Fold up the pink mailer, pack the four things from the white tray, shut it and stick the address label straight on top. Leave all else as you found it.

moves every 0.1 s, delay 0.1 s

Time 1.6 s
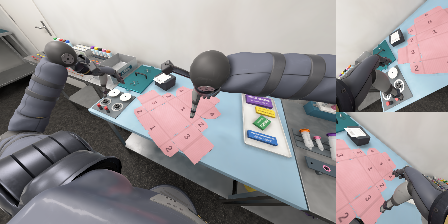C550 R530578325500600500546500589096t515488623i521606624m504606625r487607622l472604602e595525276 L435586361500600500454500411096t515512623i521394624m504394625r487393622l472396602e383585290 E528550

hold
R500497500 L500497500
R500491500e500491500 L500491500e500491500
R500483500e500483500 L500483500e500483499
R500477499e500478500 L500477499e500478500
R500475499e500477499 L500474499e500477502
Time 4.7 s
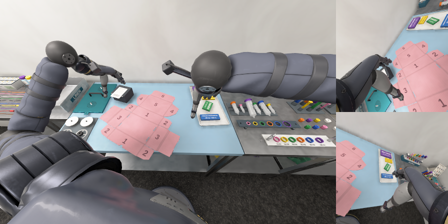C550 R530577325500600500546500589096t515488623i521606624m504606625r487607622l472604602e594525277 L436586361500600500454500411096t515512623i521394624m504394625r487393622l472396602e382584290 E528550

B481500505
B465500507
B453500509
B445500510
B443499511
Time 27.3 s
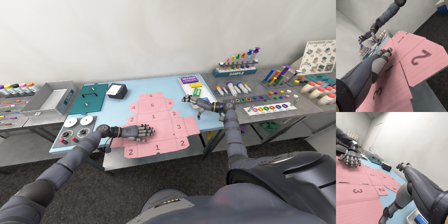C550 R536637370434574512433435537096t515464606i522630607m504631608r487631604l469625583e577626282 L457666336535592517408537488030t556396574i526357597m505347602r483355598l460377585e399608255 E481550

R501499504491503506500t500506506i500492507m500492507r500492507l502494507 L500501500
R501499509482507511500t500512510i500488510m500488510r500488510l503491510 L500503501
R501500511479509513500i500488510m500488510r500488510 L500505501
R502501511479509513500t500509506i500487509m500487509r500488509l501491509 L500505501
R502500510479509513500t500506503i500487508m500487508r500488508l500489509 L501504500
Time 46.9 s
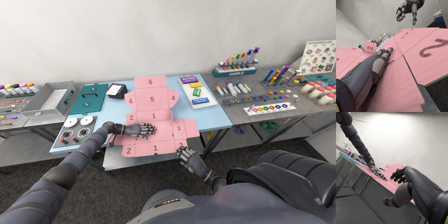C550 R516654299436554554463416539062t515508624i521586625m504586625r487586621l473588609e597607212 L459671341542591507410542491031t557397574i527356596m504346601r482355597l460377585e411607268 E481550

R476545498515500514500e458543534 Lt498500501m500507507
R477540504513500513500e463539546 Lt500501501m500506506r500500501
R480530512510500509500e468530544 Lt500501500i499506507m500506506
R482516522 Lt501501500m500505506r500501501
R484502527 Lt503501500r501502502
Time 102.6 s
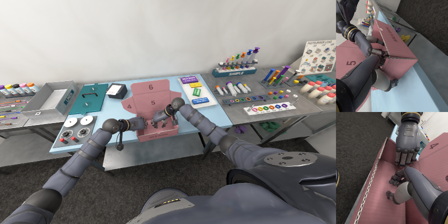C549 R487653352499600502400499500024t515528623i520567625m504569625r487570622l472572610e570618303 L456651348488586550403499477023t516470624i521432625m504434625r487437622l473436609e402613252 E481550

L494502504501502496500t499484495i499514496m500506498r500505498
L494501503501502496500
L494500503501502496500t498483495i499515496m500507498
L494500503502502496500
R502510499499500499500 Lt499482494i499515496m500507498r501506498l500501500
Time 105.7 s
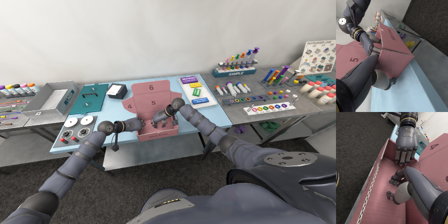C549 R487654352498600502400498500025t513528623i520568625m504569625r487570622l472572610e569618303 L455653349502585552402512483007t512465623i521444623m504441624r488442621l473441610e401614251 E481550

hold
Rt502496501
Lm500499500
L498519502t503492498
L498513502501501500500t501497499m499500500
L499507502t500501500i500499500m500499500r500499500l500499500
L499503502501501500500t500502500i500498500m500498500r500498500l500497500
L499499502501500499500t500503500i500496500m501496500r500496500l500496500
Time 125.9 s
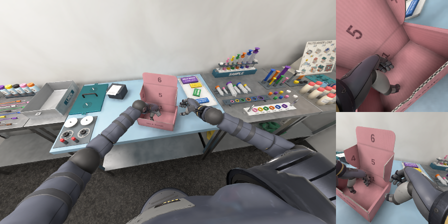C549 R523623361451584523501474597037t515521625i521573625m504572626r487573622l472575610e614599283 L479654372500600501458501409054t515488624i521419625m504419625r488419621l472417609e429602281 E481550

R530503510490493475500 L505511503
R529504510490493475500 L506511504t503497501
R529505511491492476500 L508511505t503491500i500502500m500501500e506499502
R529505512492491478500 L509511506t503484500i500504500m500502500e506496504
R531505515496485484500 L510511506t504475498i500508499m500504499e507496504
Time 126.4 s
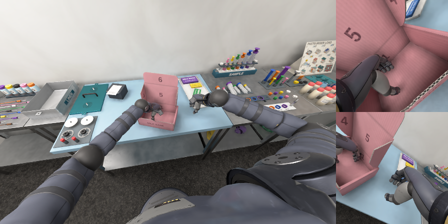C549 R541624365491600504480495598037t515521625i521573625m504572626r487573622l472575610e619582295 L482654375500600501458501409058t512494624i521422625m504421625r488419621l472417609e432601284 E481550

R534506517500477491500 L510511507t505469496i500511499m500505499e508496504
R536506518503473495500 L509511507t505475497i500506499m500503499e508496504
R536506519503473497500 L508511506t504502501i500491501m500496501e508497503
R535505521503473497500 L508510506t504512502i501487501e508497503
R535505521504473497500 L507510506t504517502i501486501e508496504
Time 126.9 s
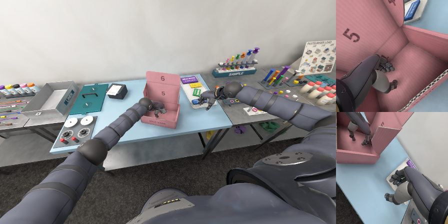C549 R559627373505600505441499581037t515521625i521573625m504572626r487573622l472575610e624570293 L486654378500600502458502409036t513476623i521427625m504423625r488419621l472417609e436596287 E481550

R535505521504473497500 L505511505t505515501i501492500m500497500e507497503
R535505521503473496500 L505511504t505512501i500499500m501495500e507498502
R535506521503472496500 L505511503t505510501i500502500e506498502
R533506520503473497500 L504511502t505509501i500503500m501493500e503498501
R521504513502482498500 L502511501t505507501
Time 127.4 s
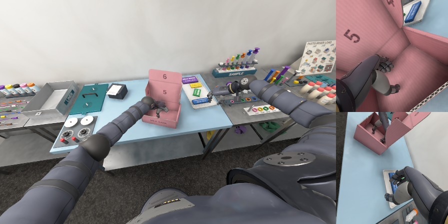C549 R579629384506599514409499542037t515521625i521573625m504572626r487573622l472575610e623571295 L489654380500600502458502409053t515489624i521418625m504424625r488420621l472417609e439593290 E481550

Lt504505501m500492500
R501502502 Lm500491500
Lt502502501
Lt501501501m500493500
R500502503500500500500 Lt500500501 B506500500
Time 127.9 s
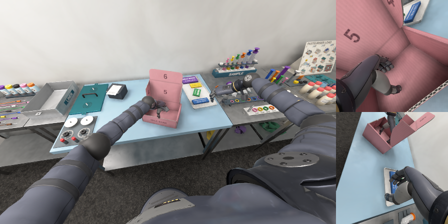C549 R582629385506598516405500532037t515521625i521573625m504572626r487573622l472575610e620574297 L489654380500600501458501409057t517492625i521419625m504420625r488419621l472417609e439591291 E481550

Lt500498501 B518500500
R499502504 Lt499498500 B532500500
Lt498497500m499496500 B544500501
Lt496497500 B554500501
Lt495496500m499497500 B560500501
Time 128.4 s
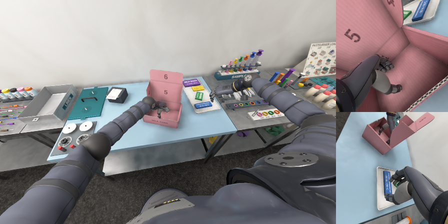C549 R582629386506598517405500532037t515521625i521573625m504572626r487573622l472575610e621574295 L490654380501600501458501409057t520491625i521419625m505417625r488419621l472417609e440592288 E481550

B562500501
Lt493495499m499499499 B561500501
Lt493494499 B558500501
Lt492494499m499500500 B550500500
Lt493494499 B540500500
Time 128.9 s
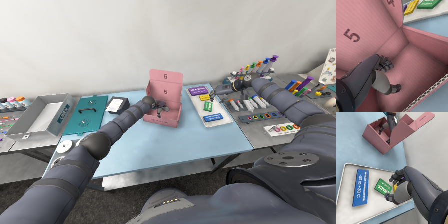C549 R582629385506598517405500532037t515521625i521573625m504572626r487573622l472575610e621574294 L490654380501600501458501409056t518489624i521419625m504417625r488419621l472417609e440592288 E481550

Lt492493499 B527500500
Lt492492500m500501500 B514500500
hold
Lt492491500
Lt492491500m500501500
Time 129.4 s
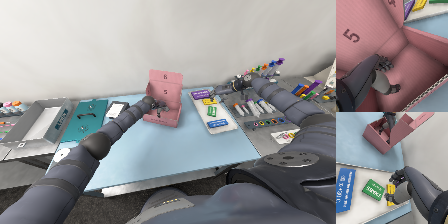C549 R582629385506598516405500532037t515521625i521573625m504572626r487573622l472575610e620574297 L490654380501600501458501409054t516488624i521419625m504418625r488419621l472417609e439592291 E481550

hold
hold
hold
Lt495493499
hold
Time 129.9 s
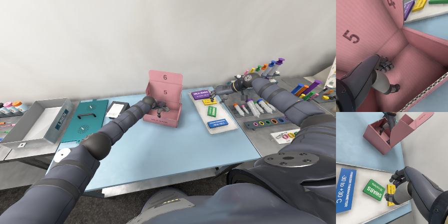C549 R582629385506598517405500532037t515521625i521573625m504572626r487573622l472575610e620574297 L490654380501600501458501409053t514487625i521419625m504419625r488419621l472417609e440591291 E481550

hold
L499495502500500500500e495495502
L500488501e488490504
L500477497t501500500e479487504
L496470489501500498500t504505500e470490500
L491460483502498493500t505506500
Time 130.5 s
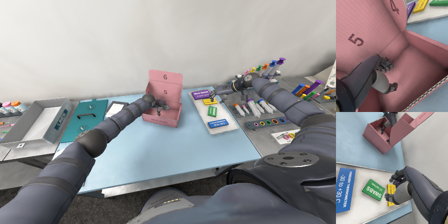C550 R582630385506599516405500532037t515521625i521573625m504572626r487573622l472575610e620574295 L490649378500600500458500409047t510481624i521419625m504419625r488419621l472417609e435588290 E481550

L483459480503496487500
L475459480504496484500
L469463481504498485500
L463470485503508492500
L457477489503518501500
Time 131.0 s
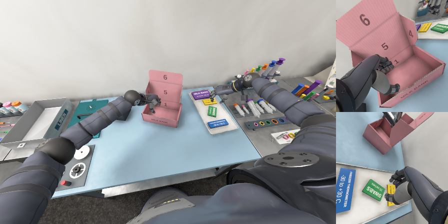C550 R582629385506598516405500532037t515521625i521573625m504572626r487573622l472575610e621574296 L481628369521598507464514408053t515487624i521419625m504419625r488419621l472417609e410588282 E481550

L454482492503523505500
L452485494503523506500
L452486497504523504500
L454487500505522501500
L460488506507520494500
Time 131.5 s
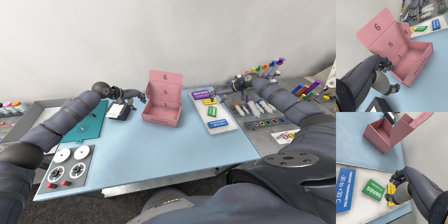C550 R582629385506598516405500532037t515521625i521573625m504572626r487573622l472575610e620574296 L456618365518598506432516429053t515487624i521419625m504419625r488419621l472417609e396581276 E481550

L467490510509518488500
L471493512510516486500
L473494514511515486500
L482496510508511490500
hold
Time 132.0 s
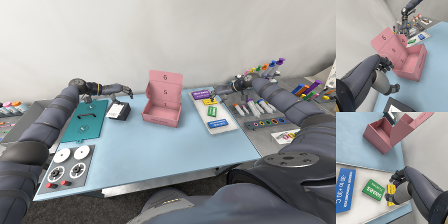C550 R582629385506598516405500532037t515521625i521573625m504572626r487573622l472575610e621574296 L439613371539591513419541458053t515487624i521419625m504419625r488419621l472417609e400582279 E481550

hold
L500500499500500500500
hold
L499500500
hold
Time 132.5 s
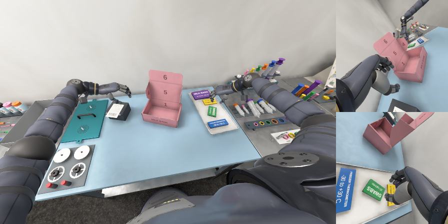C550 R582629385506598516405500532037t515521625i521573625m504572626r487573622l472575610e621574296 L438612372544589514419546463053t515487624i521419625m504419625r488419621l472417609e403581281 E481550

hold
hold
L499500500
hold
hold
hold
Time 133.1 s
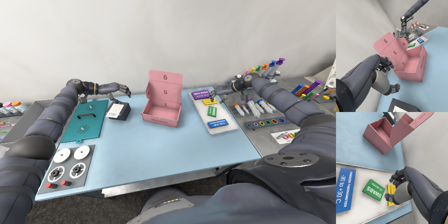C550 R582629385506598516405500532037t515521625i521573625m504572626r487573622l472575610e621574296 L437612372544589514419546463053t515487624i521419625m504419625r488419621l472417609e403581281 E481550

Rt500498500i500502501m500499499
Rt499490501i498512502m501487491r501492496l501497499
Rt499478501i496523501m501475475r502474481l504481493
Rt500472499i495527498m502476461r502467460l506468478
Rt501477497i498521496m500486461r502478454l505468457
Ri498511497m500494478r500492466l503483461
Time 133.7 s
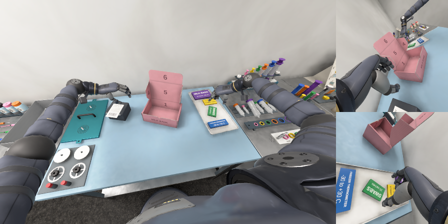C550 R582629385506598516405500532060t515497625i517599626m505546593r489542592l478548595e621574296 L437612372544589514419546463053t515487624i521419625m504419625r488419621l472417609e403581281 E481550

Rt500494498i498504498m501498491r500500484l501496477
Rm501499495r500500495l501501493
Rr501500498
R500503500l501500498e500503500 L500503500e498502499
R500510500r500501499l500500498e500511500 L500511500e498510499
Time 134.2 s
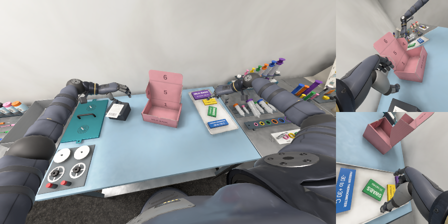C550 R582629385506598516405500532072t515488623i515606623m506543575r490540567l479538563e621574296 L437612372544589514419546463053t515487624i521419625m504419625r488419621l472417609e403581281 E481550

R500518500e500519500 L499518500e499518499
R500522500l500500499e500522500 L499521500e500522499
R500520500l500500499e500519500 L500519500e500520499
R500512500e500513500 L500513500e500514499
Rl500501499 Le501505500
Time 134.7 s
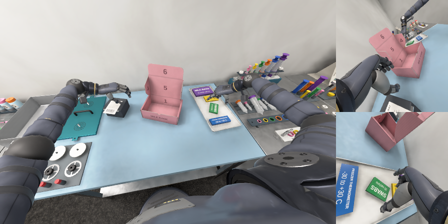C550 R582630385506599516405500532072t515488623i515606623m506543574r490540566l479538561e621573296 L437612371544589514419546463053t515487624i521419625m504419625r488419621l472417609e402580281 E481550

R500500499
L500500499
hold
hold
hold
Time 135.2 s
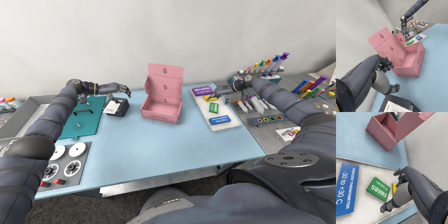C550 R582629385506598516405500532072t515488623i515606623m506543574r490541566l478539560e621574296 L437612372544589514419546463053t515487624i521419625m504419625r488419621l472417609e402580281 E481550

hold
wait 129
R500500500499500500500t500502501i500498501
R500504501494500502500t500511502i500488502
R501508501490500504500t500516502
R500509502489500504500
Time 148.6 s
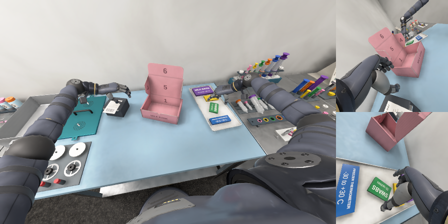C550 R582631385504599511405500532062t515494624i515598625m506543574r490541566l478539560e619575298 L437612372543589514419546463053t515487624i521419625m504419625r488419621l472417609e402580282 E481550

R500506501491500503500t500503499i500495500
R500503500t500499499i500499500
R500500499498500500500t500506500i500490501m500500499r500500499l500500499
Rt500502500i500498500m500501500
R500500500500500500500
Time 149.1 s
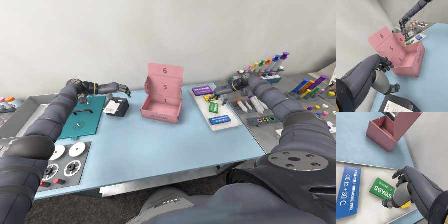C550 R582633385500600500405500532046t515504624i515588626m506543574r490541566l478539559e614579303 L437612372543589514419546463053t515487624i521419625m504419625r488419621l472417609e402580281 E481550

Rm500500501l501500500
R500502500r500500501
R500510499
R499520499
R499521500
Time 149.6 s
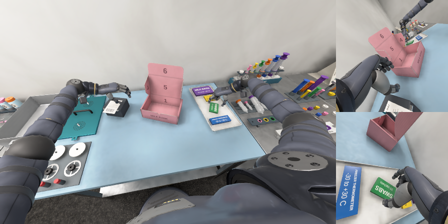C550 R582636385500600500405500532048t515504624i515590625m506543575r490540566l479539559e614579303 L437612372544589514419546463053t515487624i521419625m504419625r488419621l472417609e402580281 E481550

R499517501
R500512500501500500500
R500509499
hold
R500501500
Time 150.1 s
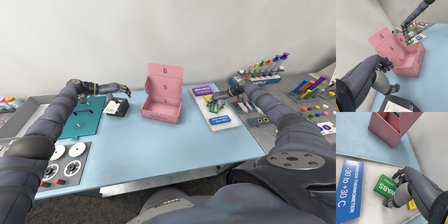C550 R582643385500600500405500532048t515504624i515590625m506543575r490540566l479539559e612583303 L437612372544589514419546463053t515487624i521419625m504419625r488419621l472417609e402580281 E481550

hold
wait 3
R500498498
hold
R501499499
hold
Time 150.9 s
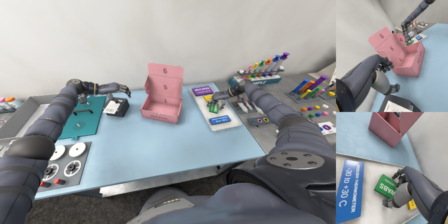C550 R582643384500600501405500532048t515504624i515590625m506543575r490540566l479539559e612583302 L437612372544589514419546463053t515487624i521419625m504419625r488419621l472417609e402580281 E481550

hold
Rt500502500i500498500
Rt500505500i500495500
Ri500495500
Rt499505500i500495500
Rt499505500i500495500
Ri500495500
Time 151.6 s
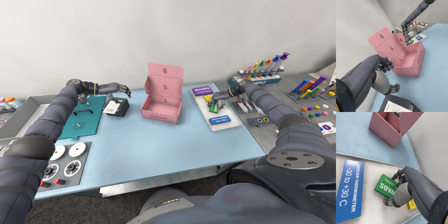C550 R582643384500600501405500532040t515509624i515584625m506543575r490540566l479539559e612583302 L437612372544589514419546463053t515487624i521419625m504419625r488419621l472417609e402580281 E481550

Rt500504500i500495500
Rt501500500i500498500
Rt501506500i501493500m500500498r500500498l500500499
Rt501512499i501488499m500500497r500500497l500500497
Rt500515499i501486499m500500497
Rt500516498i501485498m500500497r500500497
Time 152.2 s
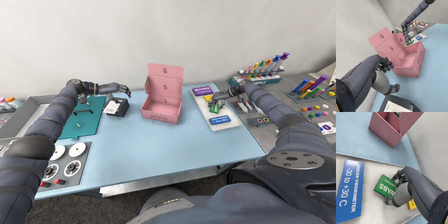C550 R582643384500600501405500532035t515512624i515580625m506543573r490540565l479539558e612583302 L437612372544589514419546463053t515487624i521419625m504419625r488419621l472417609e402580281 E481550

Rm500500497r500500497l501501498
Rm500500497l501501498
R500499500t501515498m500500497r500500497l501501498
R500492500m500500497l500500498
R500483500
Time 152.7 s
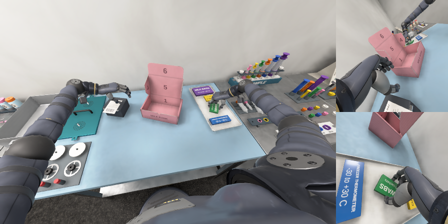C550 R582643384500600500405500532034t515513624i515580625m506544568r490540560l479540554e612583302 L437612372544589514419546463053t515487624i521419625m504419625r488419621l472417609e402580281 E481550

R497471498m500500497r500501497l500500498
R494461495500502500500
R489466491501510501500
R482479486503520502500m500501498r500501499l500501499
R476489482504525502500
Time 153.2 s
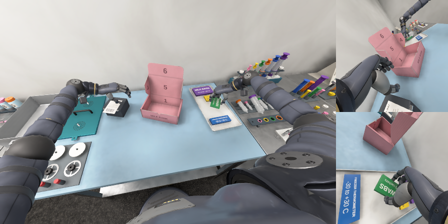C550 R579628382500600502409499542034t515513624i515580625m506544564r490541557l479540552e618576299 L437612372544589514419546463053t515487624i521419625m504419625r488419621l472417609e403580281 E481550

R473493480505526503500
R473495481504524503500r499501499l500501499
R475496482503521503500
R477496484503520503500
R478496484503520503500
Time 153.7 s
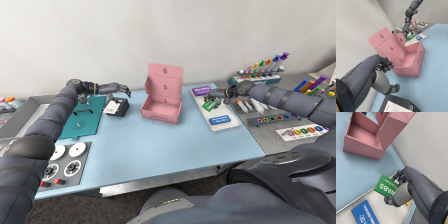C550 R565625372499599510435491576034t515513624i515580625m506545563r490543556l478542551e628560288 L437612372544589514419546463053t515487624i521419625m504419625r488419621l472417609e403580281 E481550

R479496485503520503500
R478496484504521502500
R474495483504523502500
R472494482505526503500e490537509
R472494482505527503500e482551513
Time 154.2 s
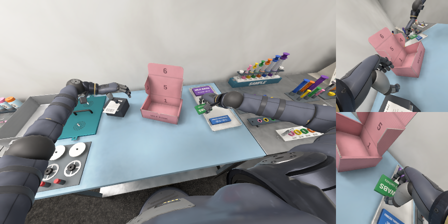C550 R553622363500599517470484594034t515513624i515580625m506545563r490543556l478542551e628562288 L437612372543589514419546463053t515487624i521419625m504419625r488419621l472417609e402580281 E481550

R472494482505527502500e472562517
R471495483504527502500
R467495487503524502500
R460497493501519502500
R453498502498513501500
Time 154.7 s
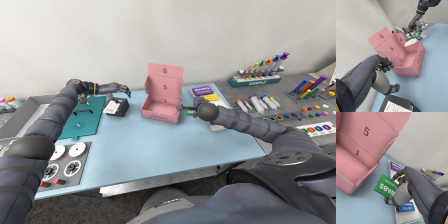C550 R536619355504597524516476596034t515513624i515580625m506545563r490543556l478542551e610592297 L437612372543589514419545463053t515487624i521419625m504419625r488419621l472417609e402580281 E481550

R446499513496506500500
R443500521495501501500e436513531
R442501524494499501500e440504527
R447502525493499502500e444499522
R457504526492500502500e454496517
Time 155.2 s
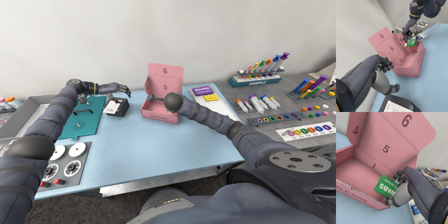C550 R508619364504599515524484596034t515513624i515580625m506545563r490543556l478542551e576606313 L437612372543589514419545463053t515487624i521419625m504419625r488419621l472417609e402581281 E481550

R467507528492500503500e464494513
R474508530491500503500e470492511
R481508526492499503500e477491509
R491504514
R499501504499500501500
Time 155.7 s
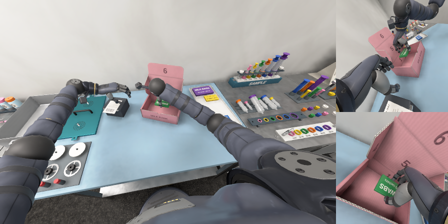C550 R492623377500600500524500597034t515513624i515580625m506545563r490543556l478542551e556602320 L437612371543589514419545463053t515487624i521419625m504419625r488419621l472417609e402581281 E481550

hold
hold
hold
hold
R500501501
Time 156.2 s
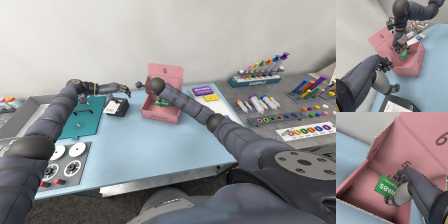C550 R492623377500600500525500597034t515513624i515580625m506545563r490543556l478542551e555602320 L437612372544589514419546463053t515487624i521419625m504419625r488419621l472417609e402580281 E481550

R501501501
hold
hold
hold
R500512500
R500525500
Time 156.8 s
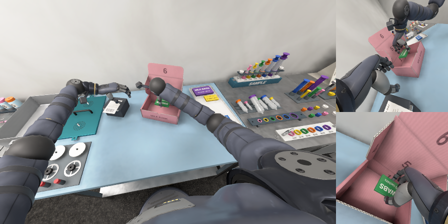C550 R492623377500600500525500597034t515513624i515580625m506545563r490543556l478542551e555602320 L437612372544589514419546463053t515487624i521419625m504419625r488419621l472417609e402580281 E481550

R500531500
R500529501
R501528500
R501526500
R500520500
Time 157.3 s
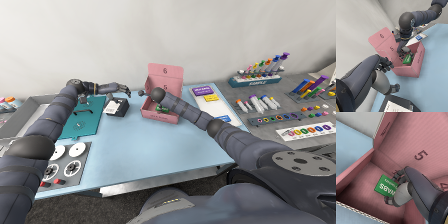C550 R492638378500600500525500597034t515513624i515580625m506545563r490543556l478542551e556607316 L437612372544589514419546463053t515487624i521419625m504419625r488419621l472417609e402580281 E481550

R500512500
R500505500
hold
hold
hold
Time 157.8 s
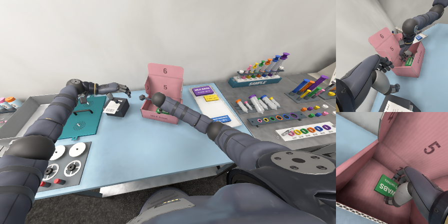C550 R492644378500600500525500597035t515512624i515581625m506545563r490543556l478542551e556609314 L437612372544589514419546463053t515487624i521419625m504419625r488419621l472417609e402580281 E481550

Rt500508499i501492499
Rt500501500i500500501
Rt500499500i500502500
Rt500497500i500502500
Rt500496500i500503500
Rt500493500i500507500m500499503r500499502l500499501
Rt500495500i500508500m500500506r501497503l501497503
Ri500507499m500498507r500498506l500499504
Rm500500506r500499504l500499503
Rm500500505r500500503l501499506
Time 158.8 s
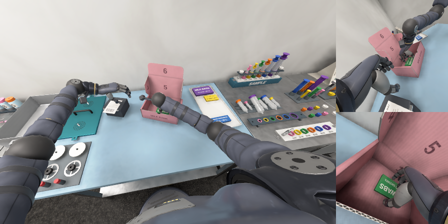C550 R492644378500600500525500597047t515505624i515589625m506544568r490540559l478540553e556609314 L437612372544589514419546463053t515487624i521419625m504419625r488419621l472417609e402580281 E481550

Rt500501500i500499500r500500502
Ri500498500m500500502r500500502
R500493500m500500501r500500502
R500483499m500500501r500500502
R500471498r500500502e501490509
